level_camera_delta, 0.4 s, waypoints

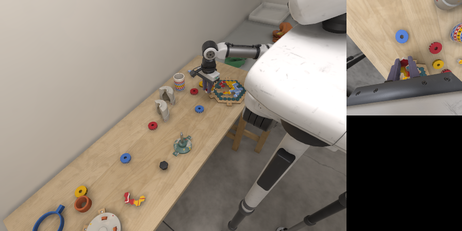R 116 675 757, -1 100 0, -62 0 78, 21. Base. Camera 1662, -7 75 66, 100 9 0

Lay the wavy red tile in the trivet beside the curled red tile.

R584538600500532499491
